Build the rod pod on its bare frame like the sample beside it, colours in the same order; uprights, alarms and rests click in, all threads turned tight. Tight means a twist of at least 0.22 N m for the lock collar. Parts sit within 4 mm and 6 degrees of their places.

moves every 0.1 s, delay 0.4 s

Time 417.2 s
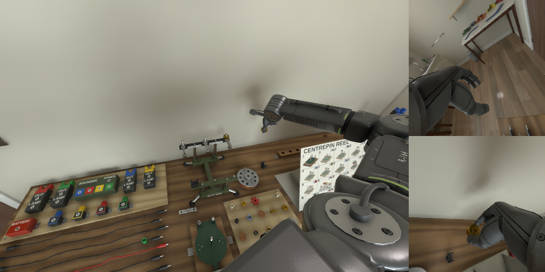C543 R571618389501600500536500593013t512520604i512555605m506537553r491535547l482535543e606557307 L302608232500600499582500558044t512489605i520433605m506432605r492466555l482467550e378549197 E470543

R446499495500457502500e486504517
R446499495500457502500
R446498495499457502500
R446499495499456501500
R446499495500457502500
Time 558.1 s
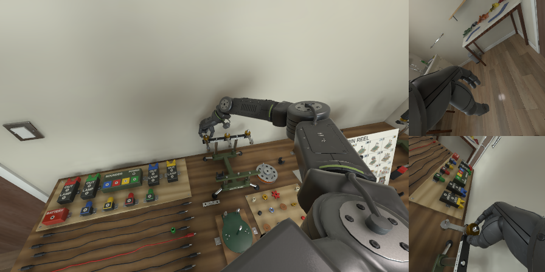C543 R504630387501600500402501518014t512521605i513559605m506536562r492534556l482533550e571563332 L302609231501600499582500558044t512489605i520433605m506432605r492466555l482467550e378548197 E470543

R499498499500553501500t504517495i502483495m500500497l500500498
R499498500501558501500t505517495r500500498
R500498500502562500500m500500497r500500498l500500498
R499498500502564500500e464506512
R500498500501565500500t505518495m500500497r500500498l500501498e454502514
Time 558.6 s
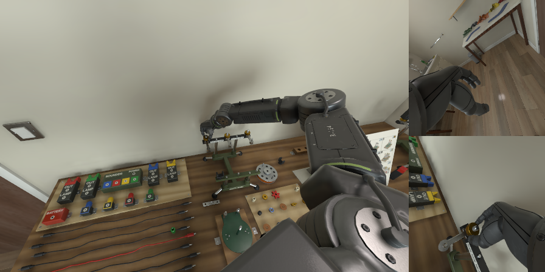C543 R504630387501600499437502577011t510522604i513556605m506536559r492533552l482533548e575555330 L302609231501600499582500558044t512489605i520433605m506432605r492466555l482467550e378549197 E470543

R499498500501562499500e448495513
R499498499501546499500
R500498499501527499500t506518495m500501499r500501499l500501498
R500498499500511499500
hold
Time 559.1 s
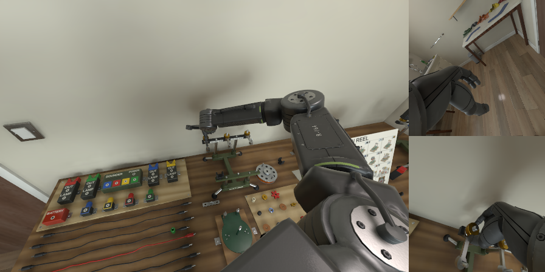C543 R503631387499600499518501598011t511522604i513556605m506536555r492533550l482534545e566557334 L302609231500600499582500558044t512489605i520433605m506432605r492466555l482467550e378549197 E470543

Rm500501499r499501499
hold
R501499499500500500500
hold
hold
